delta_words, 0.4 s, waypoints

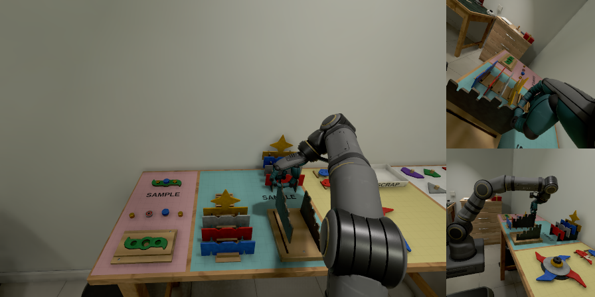R 168 386 444, -10 99 -12, -99 -8 11, 0, tips 14 32 90, 16 45 92, 5 38 53. Base. Camera 529, 0 50 87, 100 0 0

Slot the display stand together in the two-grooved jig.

R right 1 down 18 ccw 2t502514491i503485489m500500500 B500500500
